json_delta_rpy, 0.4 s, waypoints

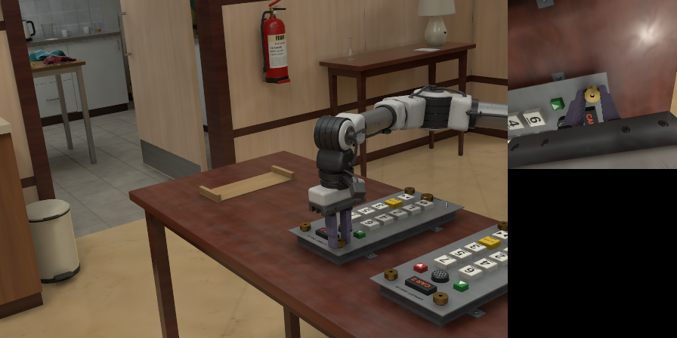R 840 -60 49, -1 0 -100, 96 28 -1, 24. Base. Camera 1336 1007 585, -28 -91 -30, -95 32 -8

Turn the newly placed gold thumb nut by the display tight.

{"arm": {"position": {"x": 0.7, "y": -0.1, "z": 0.0}, "rotation": {"roll": 0.1, "pitch": 0.0, "yaw": -0.2}, "grip": 0.35}, "base": {"forward": 0.1, "left": -0.2, "turn_left": 0.0}}
